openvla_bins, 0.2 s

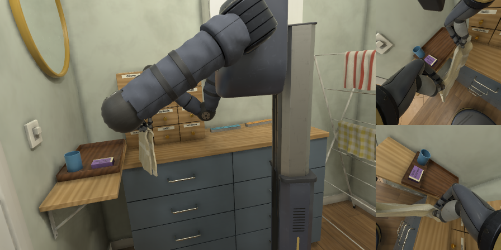R -229 -23 1081, 19 94 27, -98 17 8, 3, tips 12 30 125, 17 47 124, 3 48 126, -12 47 121, -28 49 109. L -167 5 938, 25 85 47, 94 -8 -34, 2, tips 16 -32 125, 17 -50 125, 4 -48 124, -12 -47 121, -28 -48 109. Base. Camera 419, -9 -96 -25

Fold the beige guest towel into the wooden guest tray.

128 128 128 128 128 128 0 128 128 128 128 128 128 128 128 128 128 128 128 128 128 128 128 128 128 128 128 128 0 128 128 128 128 128 128 128 128 128 128 128 128 128 128 128 171 126 109
